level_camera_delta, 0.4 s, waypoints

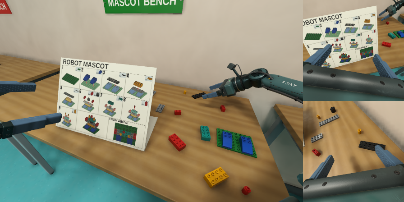R 301 334 569, -64 59 49, 61 1 79, 110. L -245 158 227, 46 42 78, 76 28 -59, 110. Base. Camera 414, 0 57 82, 100 0 0

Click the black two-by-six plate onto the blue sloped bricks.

R505521558504554502500 L500500500 B500500500
